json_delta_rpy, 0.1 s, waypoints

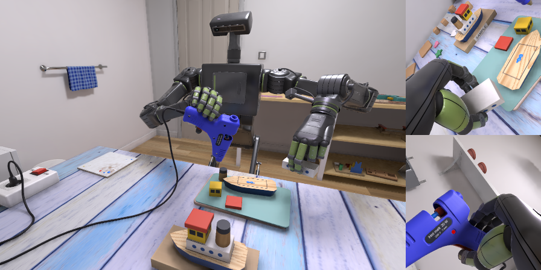R 616 65 232, 92 14 -38, 24 58 78, 37, tips 15 16 125, 21 67 125, 4 69 125, -13 71 121, -28 66 109. L 527 302 112, 1 0 -100, -91 41 -1, 35, tips 16 -20 124, 24 -71 125, 6 -70 125, -10 -43 56, -22 -42 51. Base. Camera 1061 222 370, -88 -32 -34, -34 94 0

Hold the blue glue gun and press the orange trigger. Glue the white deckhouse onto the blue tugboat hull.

{"right": {"position": {"x": 1.4, "y": -93.8, "z": 21.7}, "rotation": {"roll": -0.2, "pitch": -3.4, "yaw": -3.0}, "grip": 0.23, "thumb": {"thumb_x": -0.9, "thumb_y": 12.8, "thumb_z": -2.0}, "index": {"index_x": 0.0, "index_y": -3.4, "index_z": -0.9}, "middle": {"middle_x": 0.2, "middle_y": -4.0, "middle_z": -1.2}, "ring": {"ring_x": 0.1, "ring_y": -1.3, "ring_z": -0.2}, "little": {"little_x": 0.1, "little_y": 0.0, "little_z": 0.0}}, "left": {"position": {"x": 8.6, "y": -53.7, "z": -6.4}, "rotation": {"roll": -0.3, "pitch": 0.4, "yaw": 16.9}, "grip": 0.22, "thumb": {"thumb_x": 0.8, "thumb_y": -12.1, "thumb_z": -2.0}, "index": {"index_x": -0.4, "index_y": 5.1, "index_z": -1.0}, "middle": {"middle_x": 0.2, "middle_y": 7.7, "middle_z": -3.1}, "ring": {"ring_x": -0.1, "ring_y": -0.3, "ring_z": -0.2}, "little": {"little_x": 0.7, "little_y": 0.9, "little_z": 0.6}}, "base": {"forward": -0.1, "left": 0.3, "turn_left": 0.0}}
